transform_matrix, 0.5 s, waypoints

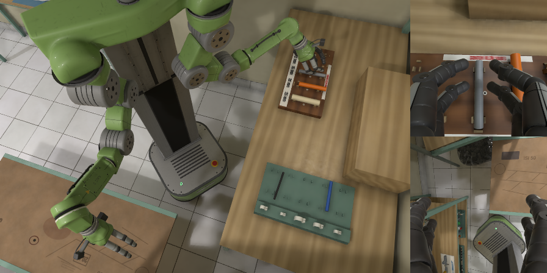R 420 -421 137, 30 -2 -95, -72 -66 -21, 126, tips 18 -74 147, 18 74 147, -18 74 147, -18 -74 147. L 213 665 83, 53 44 -72, 64 -77 0, 27, tips 18 22 147, 18 -21 147, -18 -21 147, -18 21 147. Base. Camera 654 -120 1094, -38 16 -91, 52 85 -7
right matrix: 0.621 -0.724 0.299 0.420 -0.754 -0.657 -0.025 -0.421 0.214 -0.210 -0.954 0.137; gripper: 0.126; thumb: 0.018 -0.074 0.147; index: 0.018 0.074 0.147; middle: -0.018 0.074 0.147; ring: -0.018 -0.074 0.147
left matrix: 0.556 0.636 0.535 0.213 0.459 -0.772 0.440 0.665 0.693 0.000 -0.721 0.083; gripper: 0.027; thumb: 0.018 0.022 0.147; index: 0.018 -0.021 0.147; middle: -0.018 -0.021 0.147; ring: -0.018 0.021 0.147
base: 0.000 0.000 0.000

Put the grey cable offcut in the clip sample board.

right matrix: 0.621 -0.725 0.298 0.420 -0.754 -0.657 -0.025 -0.421 0.214 -0.209 -0.954 0.137
left matrix: 0.556 0.636 0.535 0.209 0.458 -0.772 0.441 0.661 0.693 0.000 -0.721 0.049
